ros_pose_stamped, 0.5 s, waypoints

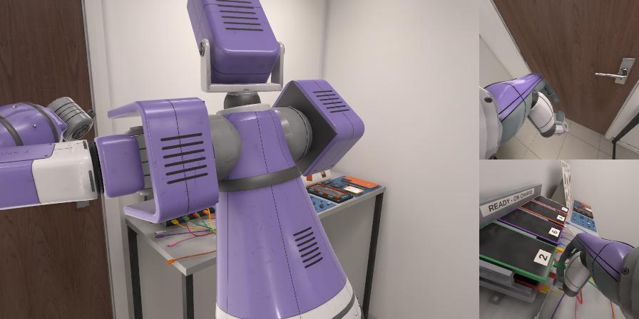R 547 -155 950, 23 -1 -97, -8 -100 -1, 0, tips 17 36 104, 19 57 107, 7 45 63, -10 43 56. L 419 261 1133, 24 -25 -94, -71 -71 0, 12, tips 18 -28 106, 18 -66 108, 6 -44 74, -10 -40 66. Base. Camera -469 435 1428, 74 -62 -27, -64 -77 1
right_pose: {position: {x: 0.5467, y: -0.1555, z: 0.9496}, orientation: {x: -0.993, y: 0.041, z: -0.114, w: 0.002}}
right_gripper: {position: 0.0000}
right_thumb: {thumb_x: 0.0166, thumb_y: 0.0365, thumb_z: 0.1045}
right_index: {index_x: 0.0187, index_y: 0.0570, index_z: 0.1073}
right_middle: {middle_x: 0.0068, middle_y: 0.0451, middle_z: 0.0631}
right_ring: {ring_x: -0.0103, ring_y: 0.0431, ring_z: 0.0560}
left_pose: {position: {x: 0.4186, y: 0.2615, z: 1.1329}, orientation: {x: 0.909, y: -0.378, z: 0.162, w: 0.068}}
left_gripper: {position: 0.0121}
left_thumb: {thumb_x: 0.0177, thumb_y: -0.0277, thumb_z: 0.1060}
left_index: {index_x: 0.0175, index_y: -0.0659, index_z: 0.1081}
left_middle: {middle_x: 0.0064, middle_y: -0.0436, middle_z: 0.0739}
left_ring: {ring_x: -0.0101, ring_y: -0.0399, ring_z: 0.0657}
base: {forward: 0.0000, left: 0.0000, turn_left: 0.000}

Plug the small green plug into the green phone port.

right_pose: {position: {x: 0.5586, y: -0.1544, z: 0.9505}, orientation: {x: -0.990, y: 0.079, z: -0.117, w: -0.002}}
right_thumb: {thumb_x: 0.0204, thumb_y: 0.0512, thumb_z: 0.0971}
right_index: {index_x: 0.0217, index_y: 0.0405, index_z: 0.0979}
right_middle: {middle_x: 0.0068, middle_y: 0.0451, middle_z: 0.0622}
right_ring: {ring_x: -0.0102, ring_y: 0.0423, ring_z: 0.0566}
left_pose: {position: {x: 0.4197, y: 0.2615, z: 1.1323}, orientation: {x: 0.909, y: -0.378, z: 0.161, w: 0.069}}
left_gripper: {position: 0.0125}
left_thumb: {thumb_x: 0.0178, thumb_y: -0.0273, thumb_z: 0.1067}
left_index: {index_x: 0.0175, index_y: -0.0661, index_z: 0.1074}
left_middle: {middle_x: 0.0064, middle_y: -0.0438, middle_z: 0.0741}
left_ring: {ring_x: -0.0101, ring_y: -0.0399, ring_z: 0.0658}
